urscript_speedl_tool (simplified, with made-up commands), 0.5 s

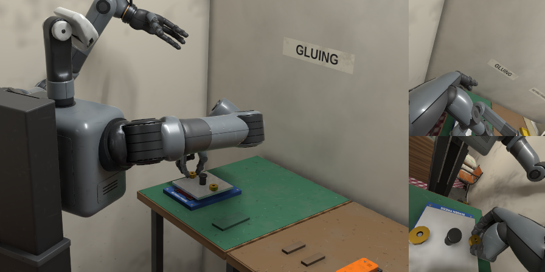R -18 812 1770, 1 100 -1, -98 0 -20, 17, tips 12 28 123, 25 62 125, 6 61 124, -13 40 61. L -90 390 1863, 68 39 -63, -56 -29 -78, 96, tips 17 13 122, 29 -106 123, 6 -107 125, -18 -107 121. Camera 866, 1 36 93, 100 -3 0

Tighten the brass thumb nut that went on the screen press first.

right: speedl(in_tool([-0.002, 0.004, 0.000, -0.01, 0.00, 0.94]), a=5)
right: rq_move(252)
right: set_thumb([0.008, 0.020, -0.015])
right: set_index([0.000, -0.009, -0.004])
right: set_middle([0.000, -0.009, -0.005])
right: set_ring([0.000, 0.002, -0.004])
left: speedl(in_tool([0.000, 0.000, 0.000, 0.00, 0.00, 0.00]), a=5)
left: rq_move(0)
left: set_thumb([0.000, 0.000, 0.000])
left: set_index([0.000, 0.000, 0.000])
left: set_middle([0.000, 0.000, 0.000])
left: set_ring([0.000, 0.000, 0.000])
